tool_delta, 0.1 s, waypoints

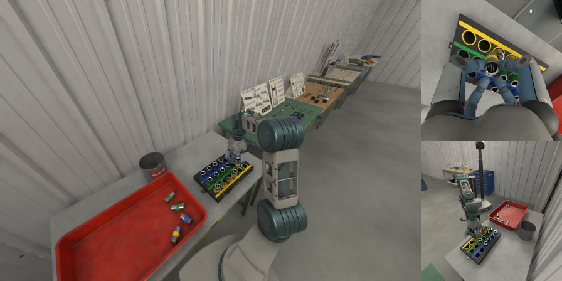R 145 611 585, 2 100 -1, -90 1 -43, 30, tips 0 -30 157, 31 0 157, 0 19 153, -19 0 153. Base. Camera 1561, 0 63 78, 100 0 0

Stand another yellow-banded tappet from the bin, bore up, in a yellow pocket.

R495481515500499503485t500508497i487500495m500500500r500500500 B500500500
